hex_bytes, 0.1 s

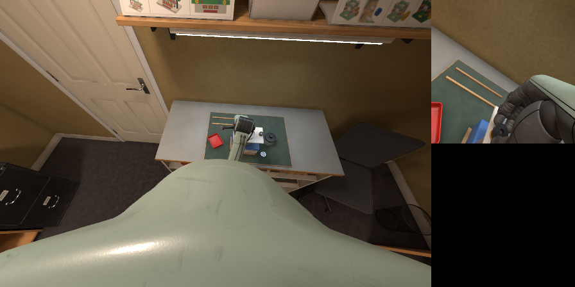R 127 736 484, 0 100 0, 19 0 98, 17, tips 20 38 149, 31 75 150, 7 74 149, -13 49 71. Camera 915, 0 88 48, 100 0 0

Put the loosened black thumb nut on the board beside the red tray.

7FE7F57FF7FE7F663BFBE800800800800800800800800800800800800
